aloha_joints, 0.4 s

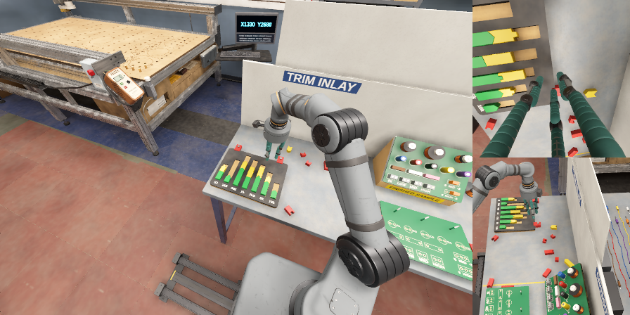R joints 21 -61 44 70 -24 74 77, 577 234 53, 8 0 -100, 82 56 7, 36. Torso joints 704. Base. Camera 12 195 680, 60 23 -77, 35 -94 0
[0.371, -1.069, 0.770, 1.219, -0.415, 1.283, 1.340, 0.28, 0.704, 0.000, 0.000, 0.000]

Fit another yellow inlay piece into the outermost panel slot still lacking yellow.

[0.315, -0.871, 0.854, 1.046, -0.436, 1.422, 1.942, 0.28, 0.704, 0.000, 0.000, 0.000]
